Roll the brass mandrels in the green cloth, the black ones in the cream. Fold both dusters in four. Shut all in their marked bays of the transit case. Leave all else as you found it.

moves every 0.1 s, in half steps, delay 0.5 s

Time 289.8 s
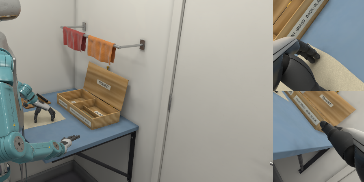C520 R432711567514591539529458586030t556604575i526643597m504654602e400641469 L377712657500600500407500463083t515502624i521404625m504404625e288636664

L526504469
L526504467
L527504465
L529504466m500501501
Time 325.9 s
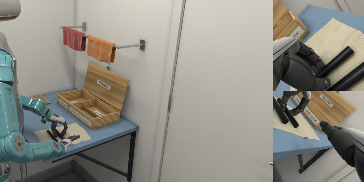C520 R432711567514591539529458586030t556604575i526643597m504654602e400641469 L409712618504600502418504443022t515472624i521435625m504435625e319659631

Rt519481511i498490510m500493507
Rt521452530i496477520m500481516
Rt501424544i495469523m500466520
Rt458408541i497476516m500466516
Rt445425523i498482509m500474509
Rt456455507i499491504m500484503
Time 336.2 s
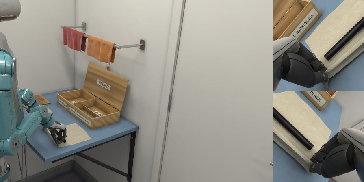C520 R414707592500600499579500562000t514540625i522550625m505548625e383659505 L387707631500600500415500447000t515461625i521449626m504453625e298652646

R519502511 L519502513
R518502510 L519502513
R516502510 L515502512
R514502509 L513504511e513496511
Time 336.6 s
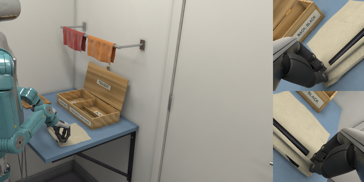C520 R419706595500600499579500562000t514540625i522550625m505548625e386660508 L392706634500600500415500447000t515461625i521449626m504453625e302653647

R513502507 L512502508e511496510
R509502505 Le504500506
hold
L499500502
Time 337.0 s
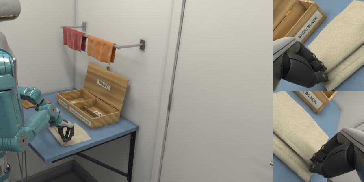C520 R423707598500600499579500562000t514540625i522550625m505548625e388659511 L396707637500600500415500447000t515461625i521449626m504453625e306654648

hold
hold
hold
hold
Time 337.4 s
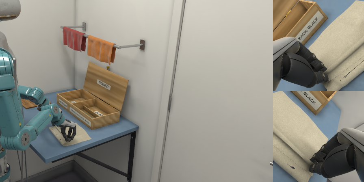C520 R425707600500600499579500562000t514540625i522550625m505548625e390659513 L398707639500600500415500447000t515461625i521449626m504453625e308653649

hold
hold
hold
hold
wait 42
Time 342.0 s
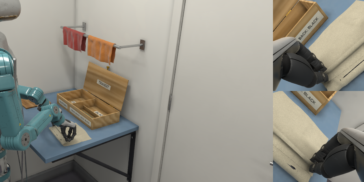C520 R425707600500600499579500562000t514540625i522550625m505548625e390659513 L398707639500600500415500447000t515461625i521449626m504453625e308653649

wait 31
R504502501 L503502503
R506504502 L507504505498502499500
R507504505 L508506507
R509506505502500501500 L508506507
R507508505 L507508505
R506512502 L505510504
R502512501 L501512503
R497510497 L498512499
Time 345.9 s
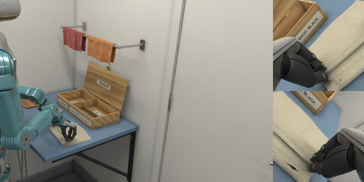C520 R426708600500600499579500562000t514540625i522550625m505548625e390659514 L399708639500600500415500447000t515461625i521449626m504453625e308653649

R492506493 L493508495
R491504490 L487504493
R489504490 L486504493
R489504490 L486504493
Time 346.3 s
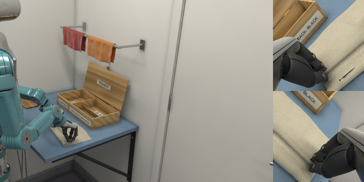C520 R427710601500600500579500562000t514540625i522550625m505548625e391659515 L401709640500600499415500447000t515461625i521449626m504453625e310653650

R489504490e500500489 L486504493
R489506490 L486504493
R491504488 L487504495
R493504489 L489504496
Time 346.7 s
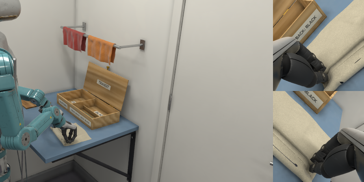C520 R426710601500600501579500562000t514540625i522550625m505548625e390659514 L400711639500600499415500447000t515461625i521449626m504453625e309654649

hold
L496504501
hold
hold
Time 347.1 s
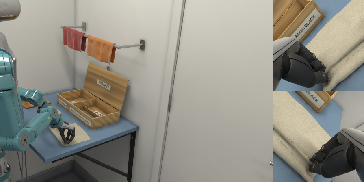C520 R423710599500600501579499562000t514540625i522550625m505548625e389659512 L397711638501600499415500447000t515461625i521449626m504453625e307654648

R503498499 L499498504
R504492499 L501492504
R506488500 L502488505
R508486503 L506486506
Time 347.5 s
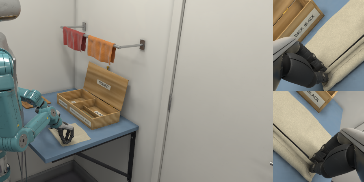C520 R422710598500600501579500562000t514540625i522550625m505548625e388659511 L396711637500600499415500447000t515461625i521449626m504453625e306654648

R513486507 L510486508
R516488510 L515486512
R518494510 L517494512
R519500513 L519500513
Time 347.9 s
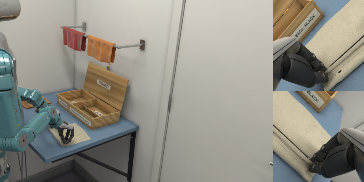C520 R422709598500600500579500562000t514540625i522550625m505548625e389659511 L396710637500600499415500447000t515461625i521449626m504453625e306653648

R517506512 L519506513
R518510510 L517508512
R514512509 L513510511
R510512508 L508514507
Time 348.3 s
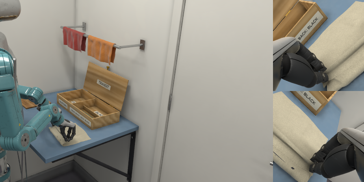C520 R425707600500600500579500562000t514540625i522550625m505548625e390659513 L398707639500600499415500447000t515461625i521449626m504453625e307653649

R505514504 L505516504
R504514501 L504512501
L502508501
hold
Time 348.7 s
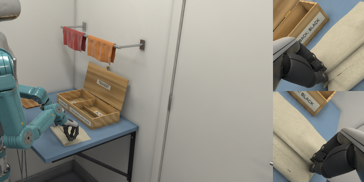C520 R429708602500600500579500562000t514540625i522550625m505548625e392659516 L402708641500600499415500447000t515461625i521449626m504453625e311654650

hold
hold
hold
hold
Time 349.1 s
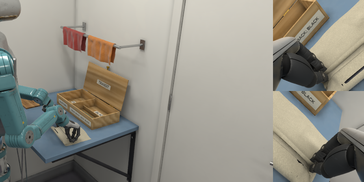C520 R430711604500600500579500562000t514540625i522550625m505548625e393659517 L404711642500600499415500447000t515461625i521449626m504453625e312654649

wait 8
Rt505531484i497479489m500493495 Lt504468484i498521490m501508494
Rt502512494i499498498m500503499 Lt502487494i499505497m500496498
Rt501495499i499510500m500513501 Lt500504499i500488501m501488499
Rt501491500i500515501m500514501 L499500502t500508500i501488500m501486501
Rt501488501i499513499m500513501 Lt500511500i500487499m501485501
Rt500492501i500507499m500506500 Lt500508501i500494499m500492501
Rt500497500i500500499m500501500 Lt500503500i500499500m500498500
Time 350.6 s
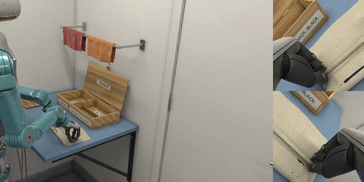C520 R430711604500600500579500562000t514540625i522550626m504548625e393659517 L404711642500600499415500447000t515461625i521449626m503453625e312654649

hold
Lt500499500
hold
hold
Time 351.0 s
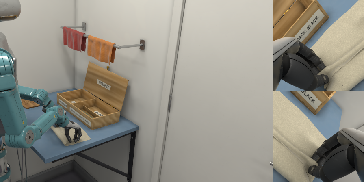C520 R430711603500600500579500562014t515533624i521563626m504562625e393659517 L404711643500600499415500447013t515467624i521438626m504439625e312654649

R500490500 L500494500
R501480498 L500488500
R501474498 L499484502
R501470496 L499482502
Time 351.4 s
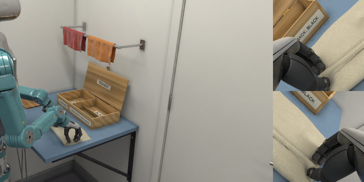C520 R430711603500600500579500562017t515531624i521563625m504563625e393659517 L404711643500600499415500447017t515470624i521437626m504437625e312654649

R502466494e512496496 L498478499
R501466492e523494489 L499476497
R500476489501498498500e524494481 L497478497
R498490487503496497500e519496475 L497480497
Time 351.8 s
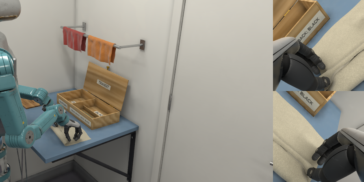C520 R430708603500600500579500562017t515531624i521563625m504563625e393659517 L404709643500600499415500447017t515469624i521437626m504437625e312654650

L499486497
hold
R500500500
hold
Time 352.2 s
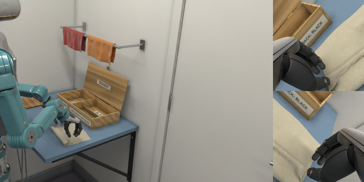C520 R430701602500600501579499562017t515531624i521563625m504563625e396658515 L403704642500600499415500447017t515469624i521437626m504437625e312653650

R501500496500498500500 Lt500503500i500497500m500497500
R501500485503494497500 L499494496500498500500t500508500i500492500m500491500
R500502470506492494500 L499488491t500514500i500486500m500486500
R498502459507490492500 L500486481500496500500t500517500i500483500m500483500
R498502453508488490500 L500490475502496501500t500519500i500482500m500482500e509506486
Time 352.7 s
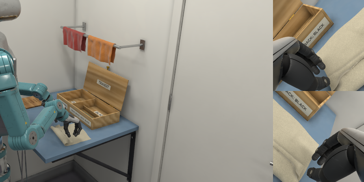C520 R430700601502600502578498563017t515531624i521563625m504563625e398657512 L403702642500600499415500447017t515469624i521437626m504437625e312653651

R498502451510488491500 L504492470502496501500t500516500i500485500m500485500e512508483
R497504448509490493500 L506492470500494500500e514510479
R497504448507490492500 L506496470
R496504450507488492500 L507498473
